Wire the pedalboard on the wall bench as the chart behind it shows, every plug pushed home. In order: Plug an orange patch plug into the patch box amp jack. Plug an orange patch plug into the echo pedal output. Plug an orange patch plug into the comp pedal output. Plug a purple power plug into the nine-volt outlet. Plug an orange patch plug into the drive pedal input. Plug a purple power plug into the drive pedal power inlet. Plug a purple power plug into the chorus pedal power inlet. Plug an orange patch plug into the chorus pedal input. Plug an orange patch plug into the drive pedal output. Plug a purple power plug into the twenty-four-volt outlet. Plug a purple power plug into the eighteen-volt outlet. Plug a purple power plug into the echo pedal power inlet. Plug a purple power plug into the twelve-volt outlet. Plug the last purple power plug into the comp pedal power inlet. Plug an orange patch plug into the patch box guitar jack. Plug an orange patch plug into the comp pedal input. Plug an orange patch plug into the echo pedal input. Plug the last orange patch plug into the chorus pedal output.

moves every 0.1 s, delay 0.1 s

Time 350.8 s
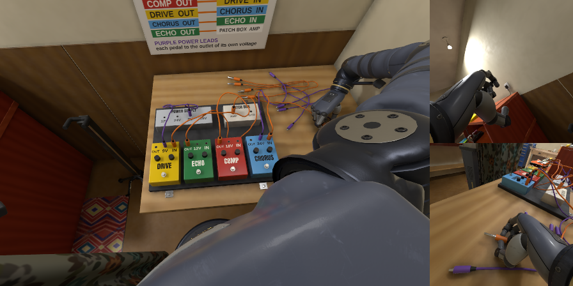C561 R603650346520589458410500457001t518534606i519556607m507544565r491541558l479541553e604561321 L373580282449551570530586459033t516486610i515420610m506457574r490460566l479461560e407614167 E465560

R498469504t501509496i501492496m500501498l500501498
R498473504r499501499
R499486502
R500496501500500500500
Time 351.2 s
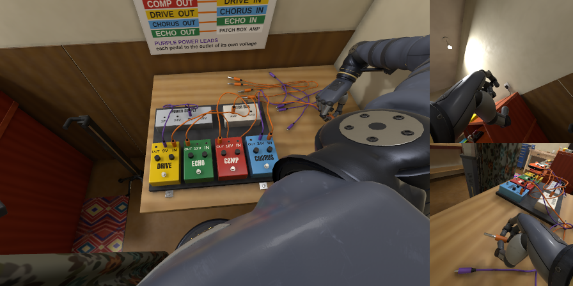C560 R602640348519589459410500457002t518534606i518557608m507545563r490542556l478541551e607556318 L373579282449551570530586459033t516486610i515420610m506457574r490460566l479461560e407614168 E465560

Rr500502499
hold
hold
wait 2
R492491505503501501500
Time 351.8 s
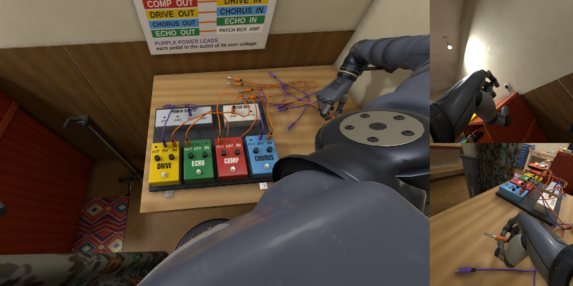C561 R602640348520589459410500457002t518534606i518557608m507545563r490543556l478542551e607556318 L373579282449551570530586459033t516486610i515420610m506457574r490460566l479461560e407614168 E465560

R483479510506503502500
R476469514508504503500
R471463518509504504500
R468461519510505505500e510494486
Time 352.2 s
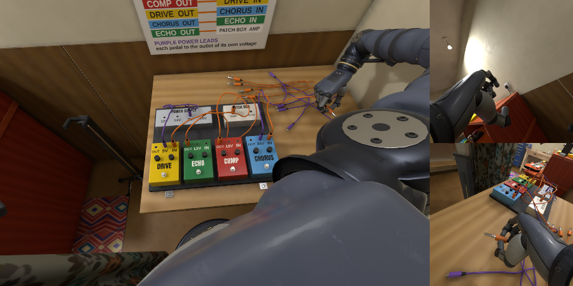C561 R594630353515593467408501461002t518534606i518557608m507545563r490543556l478542551e611552313 L373579282449551570530586459033t516486610i515420610m506457574r490460566l479461560e407614168 E465560

R468462519511505505500e509496487
R468463519511505504500t502511494i502490494e507498490
R468463518510505504500t502510494m500501499
R467463518510505504500t502509495i502492495
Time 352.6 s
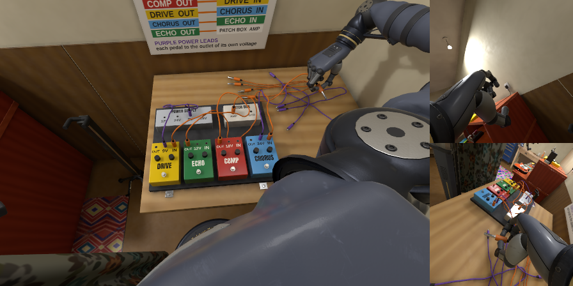C561 R579614362507598482405500468002t518534606i518557608m507545563r490543556l478542551e614551308 L373580282449551570530586459033t516486610i515420610m506457574r490460566l479461560e408615167 E465560

R465463517511505503500t501509495
R464464517511505503500
R464465516511505504500
R460469513512505503500
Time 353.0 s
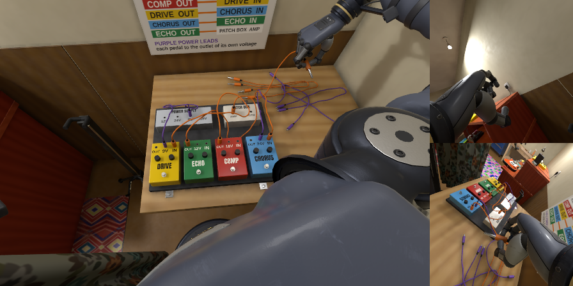C561 R566600369502600495403501474002t518534606i519557607m507546562r490543556l478542551e614551308 L373580282449551570530586459033t516486610i515420610m506457574r490460566l479461560e408615167 E465560

R460474509511505503500
R474484504507503502500m500500501
Rt501511494i501489494
Rt501510495i501490495
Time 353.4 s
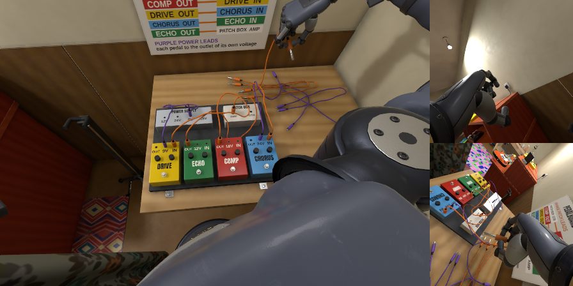C561 R550589374498599510402500481002t518534606i519557607m507546562r490543556l478542551e613551310 L373580282449551570530586459033t516486610i515420610m506457574r490460566l479461560e408615167 E465560

Rt501509496i502492496
R500500500
hold
hold
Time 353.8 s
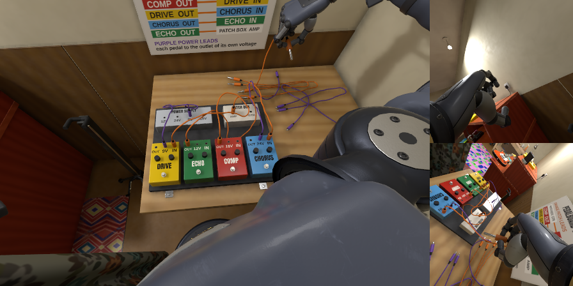C561 R550589374498599510402500481002t518534606i520557608m507546563r490543556l478542551e612551310 L373580282449551570530586459033t516486610i515420610m506457574r490460566l479461560e407615167 E465560

R500500500
hold
R500500500
R490495500503501501500
R478489501505501501500
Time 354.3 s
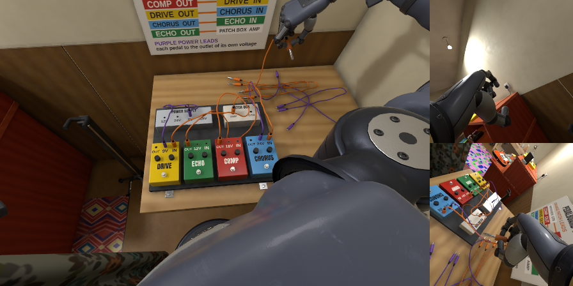C561 R550589374498599510402500481002t518534606i520557608m507546563r490543556l478542551e612551310 L373580282449551570530586459033t516486610i515420610m506457574r490460566l479461560e408615167 E465560

R466482500507502501500
R457478501510502501500
R453476501511502502500
R452478500511502502500
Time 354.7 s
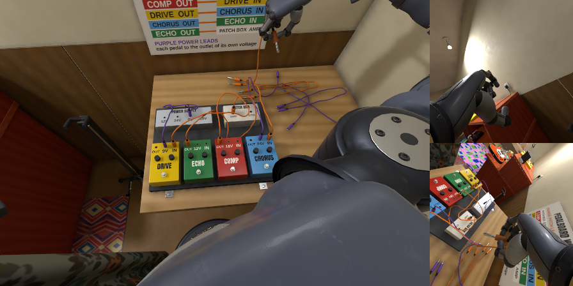C561 R536582375497598521401500483002t518534606i520557608m507546563r490543556l478542551e610551314 L373580282449551570530586459033t516486610i515420610m506457574r490460566l479461560e408615167 E465560

R452482497511502502500t502509495i500491495
R450486494512502502500
R449491490512502502500
R449497487512502502500t501510495
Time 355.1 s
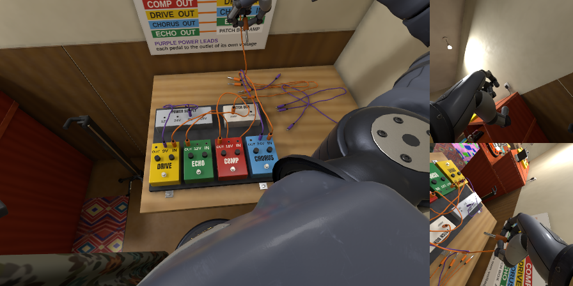C561 R515574374495593537401500486002t519534606i519557608m507546563r490543556l478542551e604551322 L373580282449551570530586459033t516486610i515420610m506457574r490460566l479461560e408615167 E465560

R450503484511502502500e480500519
R450507482511502502500t501511495i502490495e476500520
R451509480511502502500t501513493i502488493e471501522
R452510479511502502500t501515492i503486492
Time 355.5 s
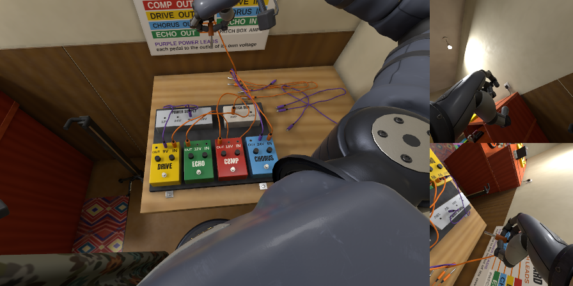C561 R493575368494585553401500489002t519534606i518557608m507546563r490543556l478542551e594552331 L373580282449551570530586459033t516486610i515420610m506457574r490460566l479461560e408615167 E465560

R454513477512502502500t501517490i501484490
R457517474512503501500t502514492i497487492m500500499
R472512481508502501500t503513493i501488493
Rt503510495i501491495
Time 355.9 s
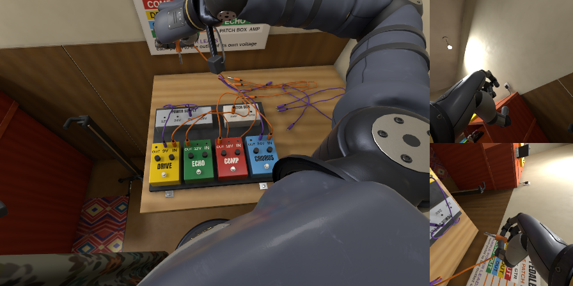C561 R473580358494575566400499493002t517534606i520556607m507546563r490543556l478542551e577554341 L373580282449551570530586459033t516486610i515420610m506457574r490460566l479461560e408615167 E465560

R500500499t502509495i501492496
hold
hold
hold
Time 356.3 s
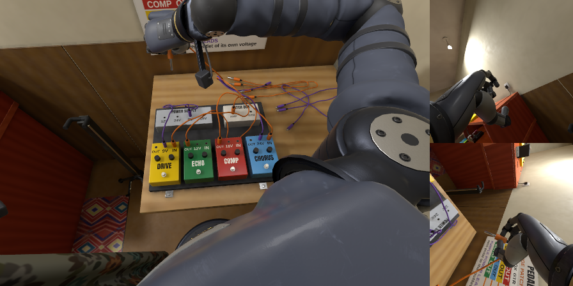C561 R470581356494573568400498493002t519534606i519557608m507546562r490543556l478542551e573555343 L373580282449551570530586459033t516486610i515420610m506457574r490460566l479461560e407615167 E465560

R493496490502501500500
R487491479504503500500
R480487469506504500500e456492513
R475485462508505500500t501511494i502490494m500500501e443489514
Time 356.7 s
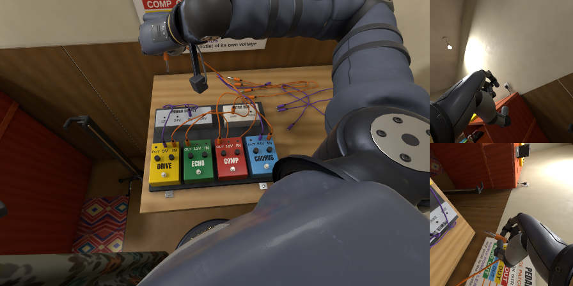C561 R467579352495571570400499495002t519534606i519557608m507546562r490543556l478542551e568555344 L373580282449551570530586459033t516486610i515420610m506457574r490460566l479461560e407615167 E465560

R473487458508506499500t500513493i502488493e431488511
R473491458508506499500t501515492i503486491e426489505
R474503460510507499500t501517490i502484489e423495498
R477514464510507499500t502519489i501482488e427502491
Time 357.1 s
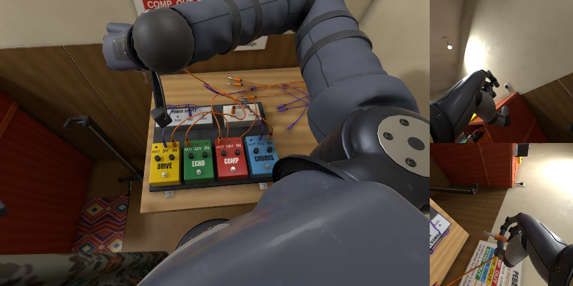C561 R455573333502561579400499504002t519534606i520557608m507546563r490543556l478542551e532550348 L373580282449551570530586459033t516486610i515420610m506457574r490460566l479461560e408615168 E465560

R486512478506504500500e456502491
R496505492
Rt502518490i503484489
R502499501500500499500t502513493i503488493m500500499l500501500
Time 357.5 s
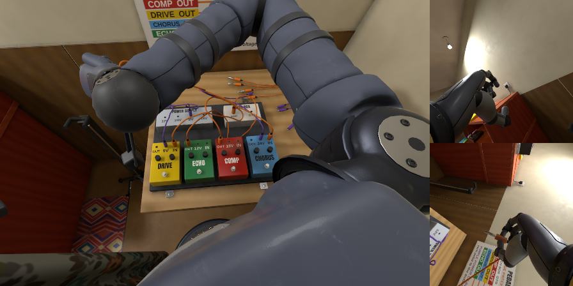C560 R451577325507555583400498509002t519535606i519556608m507546563r490543556l478542551e521550346 L373580283449551570530586459033t516486610i515420610m506457574r490460566l479461560e408614168 E465560

Rt501509496i501492496r500500499l500501499
Rt501508496
Ri502492495
Rl500500501
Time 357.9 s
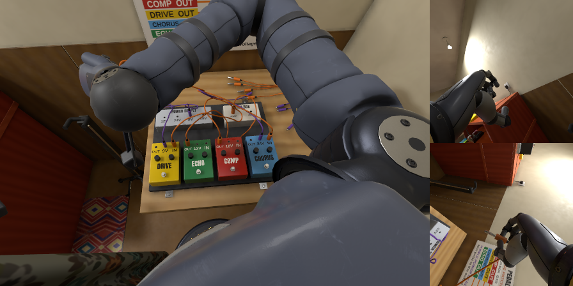C561 R451577325508555583400499509002t519534606i518557608m507546562r490543555l478542550e520550346 L373580282449551570530586459033t516486610i515420610m506457574r490460566l479461560e408614168 E465560

hold
hold
R500500500
hold
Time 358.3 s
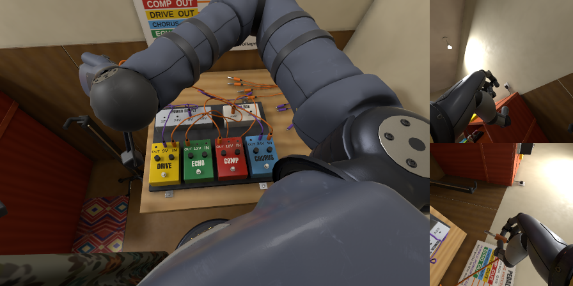C561 R451577325507555583400499509002t519534606i519557608m507546562r490543555l478542551e520550345 L373580282449551570530586459033t516486610i515420610m506457574r490460566l479461560e407614167 E465560

hold
hold
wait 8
R497514496503502500500
R495529493505504499500
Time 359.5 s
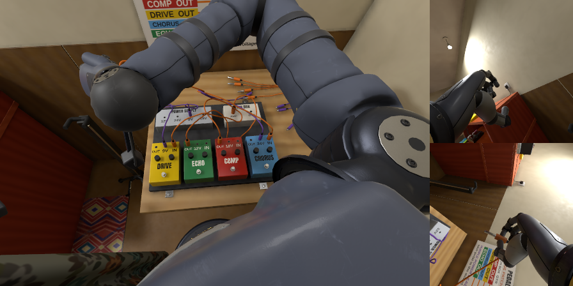C561 R451577325507555583400499509002t519534606i519557608m507546562r490543555l478542551e520550345 L373580282449551570530586459033t516486610i515420610m506457574r490460566l479461560e407614167 E465560

R494542491507505498500
R495550490508506498500t500510495i502489494m500500501r500500501l501499500e466506487
R499555491509506498500t499508496i501491495e458485482
R503554494508505498500t500510495i501489493e456481476
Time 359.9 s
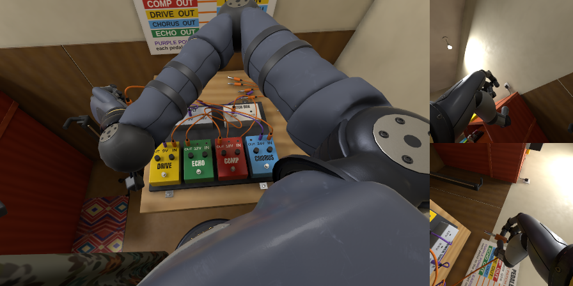C561 R449594321515546587401500516002t519534606i520557608m507546562r490543555l478542551e508556341 L373579282449551570530586459033t516486610i515420610m506457574r490460566l479461560e407614167 E465560

R506553497506504498500t501513494i500487492e462493477
R507552500505504499500t502515492i501486490e469509478
R505543501503503499500t503517490i501484489e480519484
R502531500t503518489i504483488e495523495
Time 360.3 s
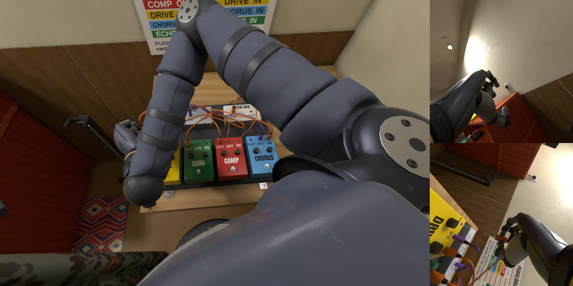C560 R451617320522536591403500523002t518534606i519557607m507546563r490543556l478542551e492554331 L373580283449551570530586459033t516486610i515420610m506457574r490460566l479461560e408615168 E465560

R500516499t503519489i504482488
Rt502515492i503485491m500500499r499500499
Rt501511495i502489494r499501499l500501499
Rt501508496i502492495
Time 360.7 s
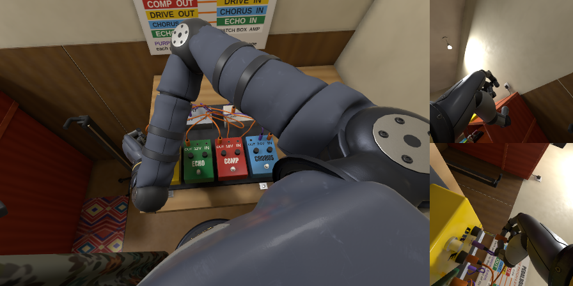C561 R451626320523535591403501524002t518535606i519557607m507546563r490543556l478542551e490560329 L373580282449551570530586459033t516486610i515420610m506457574r490460566l479461560e408615167 E465560

R500500500
R501502501l500500501
R501504500
R500506500
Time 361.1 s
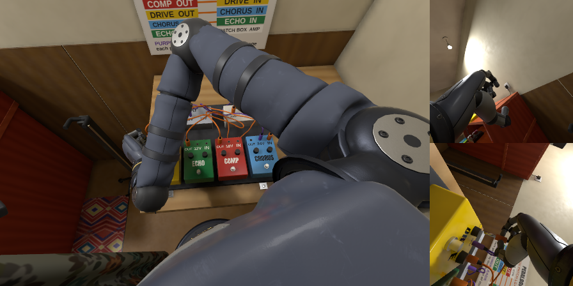C561 R452626320523535591403501524002t518534606i520557607m507546562r490544555l478543550e490560329 L373580282449551570530586459033t516486610i515420610m506457574r490460566l479461560e408615167 E465560

R500507499
hold
R500501500
hold
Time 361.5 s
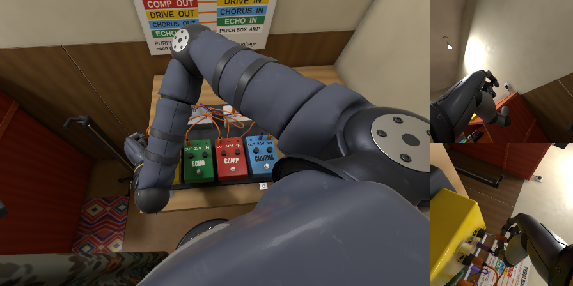C561 R452628320523535591403501524002t518534606i520557607m507546562r489544555l477542551e490562329 L373580282449551570530586459033t516486610i515420610m506457574r490460566l479461560e408615167 E465560

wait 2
R499500500
R499501500
R499502500e503507501
R500503500e505510502
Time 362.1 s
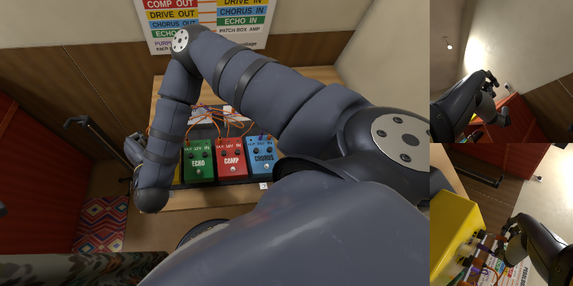C561 R451629320523535591403501524002t518534606i520557607m507546562r489544555l477542551e490563329 L373580282449551570530586459033t516486610i515420610m506457574r490460566l479461560e408615168 E465560

R501504500e505510502
hold
Rt502510495i501489494m500500501r500499500
Rt503512494i502487493
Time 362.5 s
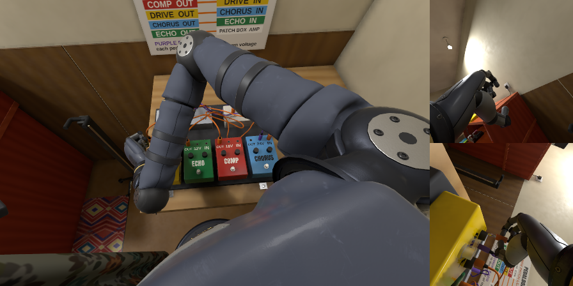C560 R451629320523535591403500525002t518534606i520557607m507546562r489544555l477542551e491566330 L373580282449551570530586459033t516486610i515420610m506457574r490460566l479461560e408615168 E465560

Rt503514493i502486492
Rt504517490i504483489
R500498500t504519489i504482488
R500495500e497490500
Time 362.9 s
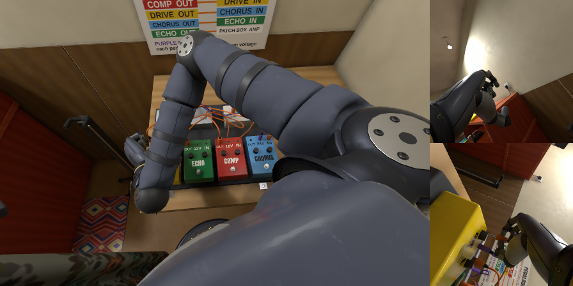C560 R451629320523535591403501524002t518534606i519557607m507546563r490543556l477542551e491566330 L373580282449551570530586459033t516486610i515420610m506457574r490460566l479461560e408615168 E465560

R500495501t502517490i503484490
R500497502t501513494i502488493m500500499l501500499
R500500503t500508496i501492495r500501499
R500501503i500491495
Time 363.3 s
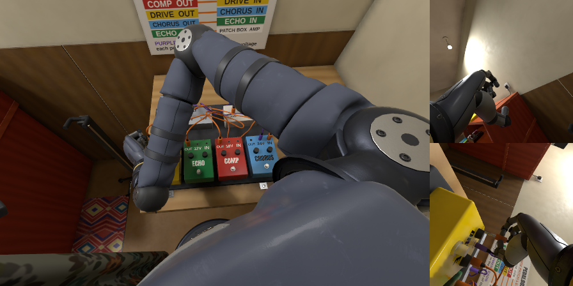C560 R451628321523535591403501524002t519534606i522557608m507546562r490543555l478542550e491563330 L373580282449551570530586459033t516486610i515420610m506457574r490460566l479461560e408615168 E465560

hold
Rt502508496r500500501l500500501
hold
hold
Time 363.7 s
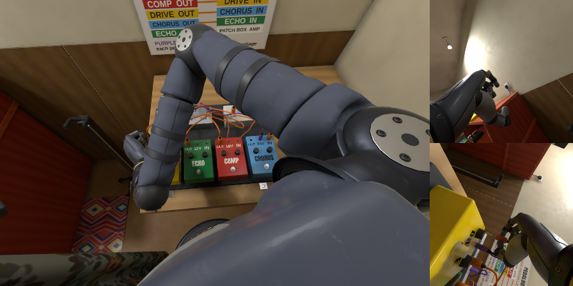C561 R451628321523535591403501524002t519534606i519557607m507545562r490544556l478542551e491563330 L373580282449551570530586459033t516486610i515420610m506457574r490460566l479461560e408615167 E465560

hold
hold
R500501499
R501501499
R501502499
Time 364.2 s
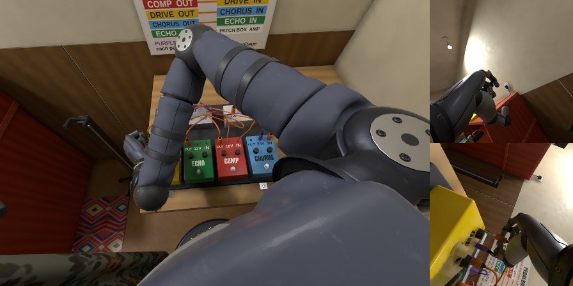C561 R451628321523535591403501524002t519534606i519557607m507545562r490544556l478542551e491563330 L373580282449551570530586459033t516486610i515420610m506457574r490460566l479461560e408615167 E465560

R501503500
R500504500
R500503500e503507501
R500503500t500511495i502490494m500500501
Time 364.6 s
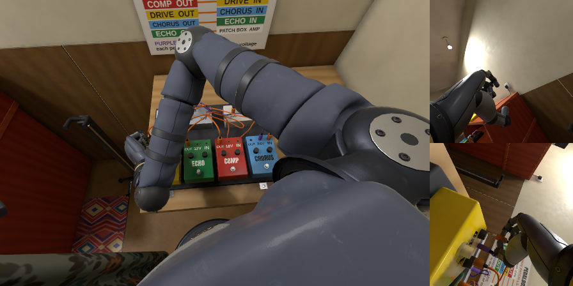C561 R451629321523535591403501524002t519534606i519557607m507545562r490544556l478542551e491564330 L373580282449551570530586459033t516486610i515420610m506457574r490460566l479461560e408615167 E465560

Rt501513494i503488493
Rt502514492i503486491
Rt503516491i504484490
R501502500t503519489i504482488
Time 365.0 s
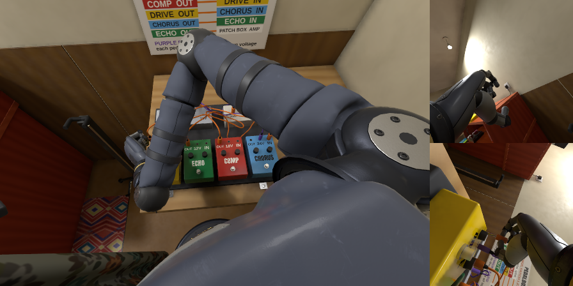C560 R451629321523535591403500524002t518535606i519557607m507546563r490544556l478542551e492565330 L373580282449551570530586459033t516486610i515420610m506457574r490460566l479461560e408615168 E465560

R501498500
R501495500t503520489i504481488
R501495499t502518490i504482489e497493499
R501497497t502514493i503486492m500500499r500500499l501500499e493491496
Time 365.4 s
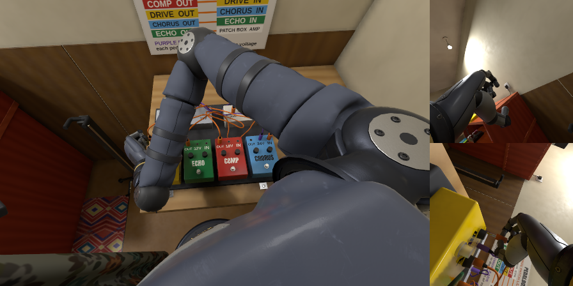C561 R451628321523535591403501524002t519535606i519557608m507546563r490544556l478542551e492564330 L373580282449551570530586459033t516486610i515420610m506457574r490460566l479461560e408615167 E465560

R501500495t501509496i502490495e491492494
R502501495e491494493
Re494496495
Rl500500501
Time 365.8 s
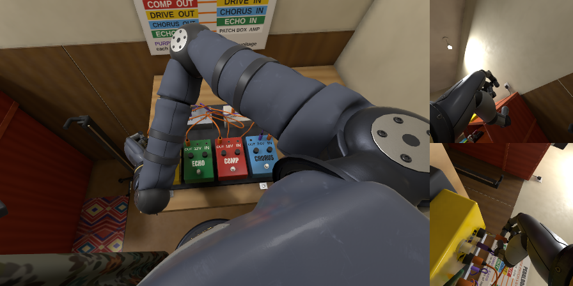C561 R452628319523535591403501524002t519534606i519557608m507546562r490544555l478542550e488561328 L373580282449551570530586459033t516486610i515420610m506457574r490460566l479461560e408615168 E465560

hold
hold
R499500500
R499501499
R499502499
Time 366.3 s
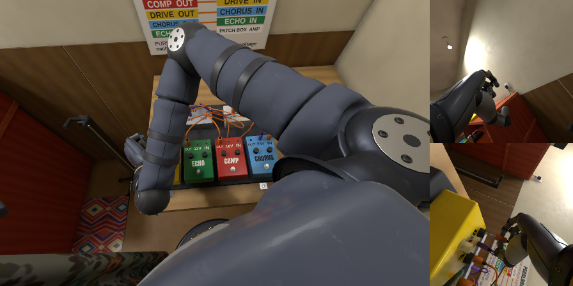C561 R452628319523535591403501524002t519534606i519557608m507545562r490544555l478542551e488561328 L373580282449551570530586459033t516486610i515420610m506457574r490460566l479461560e408615167 E465560

R500503500e503506502
R500504500
R500503500
R500503500t502512494i502488493m500500501
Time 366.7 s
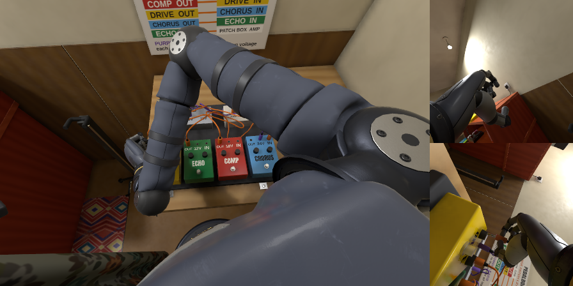C561 R451629319523535591403501524002t518534606i519557608m507545562r490544555l478542551e489563328 L373580282449551570530586459033t516486610i515420610m506457574r490460566l479461560e408615168 E465560

Rt502514493i502486491
Rt502516491i503485490
Rt503517490i504483489
R501501501t504520488i504481486
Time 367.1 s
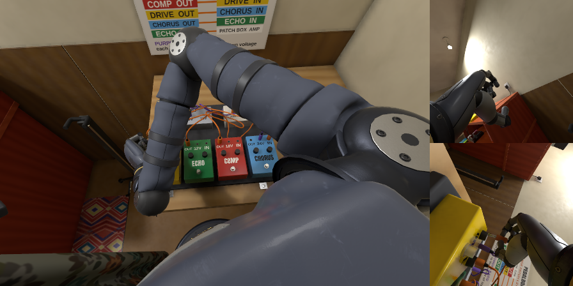C560 R451629319523535591403501524002t517534606i519557608m507545563r490544555l478542551e489563328 L373580282449551570530586459033t516486610i515420610m506457574r490460566l479461560e408615168 E465560

R501498501
R500495501e499494500
R500495503t502518489i504483488e501494502
R499497505t502514493i503486492m500500499e505500504
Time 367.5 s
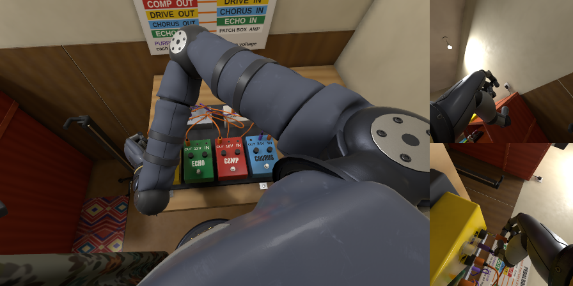C561 R452628319523535591403501524002t519535606i519556608m507546563r490544555l478542551e489562328 L373580282449551570530586459033t516486610i515420610m506457574r490460566l479461560e408615167 E465560

R499500507t501509496i502490495l500500499e508504506
R500501508e508503506
Rl501500500
hold
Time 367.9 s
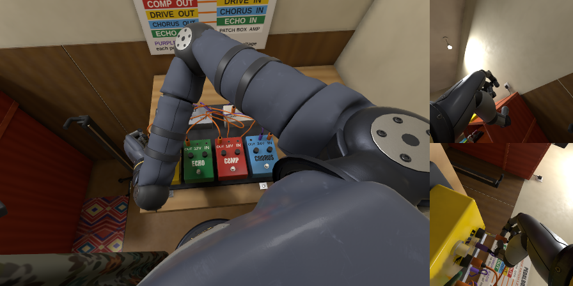C561 R451628322523535591403501524002t519534607i519557608m507545562r490544555l477542550e492562330 L373580282449551570530586459033t516486610i515420610m506457574r490460566l479461560e408614167 E465560

hold
R500500500
hold
hold
R499501499e503505502
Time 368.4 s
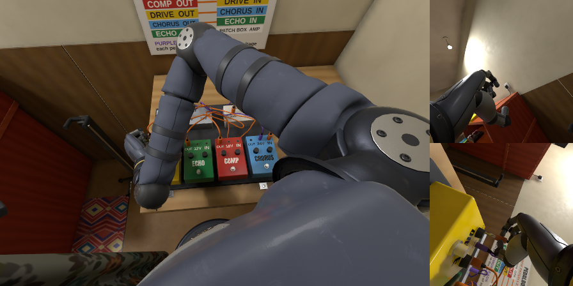C561 R451628322523535591403501524002t519534607i519557608m507545562r490544555l478542550e492562330 L373580282449551570530586459033t516486610i515420610m506457574r490460566l479461560e408615167 E465560

R499502499e505510502
R500503500e505510502
R500503501e505509502
R500503500e505509502
